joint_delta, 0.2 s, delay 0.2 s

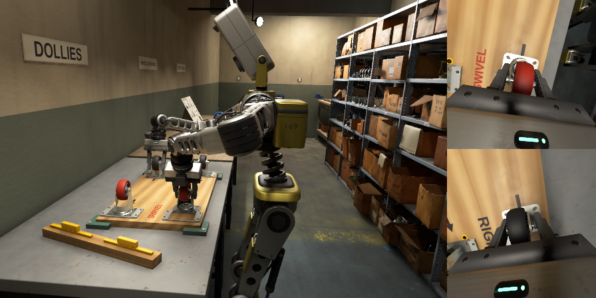R joints 51 33 -50 90 -109 91 -46, 481 -128 68, 0 32 -95, 100 -1 0, 52. L joints 82 83 -102 135 -89 58 -44, 282 215 82, -1 -41 -91, -100 3 0, 49. Torso joints 465. Base. Camera 98 1209 470, 6 -97 -22, -100 -7 3

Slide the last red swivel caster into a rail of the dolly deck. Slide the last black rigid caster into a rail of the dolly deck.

R494523508504511499483490 L499527505488522508455490 B500500500
